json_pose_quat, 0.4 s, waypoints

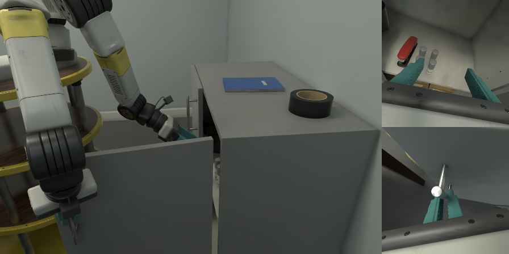R 588 -111 672, -46 11 -88, 23 97 0, 12. L 584 348 646, 65 50 -58, 68 -72 15, 89. Camera 1101 -267 1114, -60 67 -44, 75 66 -2
{"right": {"position": [0.588, -0.111, 0.672], "rotation": [0.241, -0.113, -0.963, -0.027], "gripper": 0.012}, "left": {"position": [0.584, 0.348, 0.646], "rotation": [0.108, -0.811, -0.361, -0.447], "gripper": 0.089}}

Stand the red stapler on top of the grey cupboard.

{"right": {"position": [0.590, -0.108, 0.675], "rotation": [0.237, -0.116, -0.964, -0.027], "gripper": 0.000}, "left": {"position": [0.596, 0.408, 0.619], "rotation": [0.146, -0.796, -0.372, -0.455], "gripper": 0.043}}
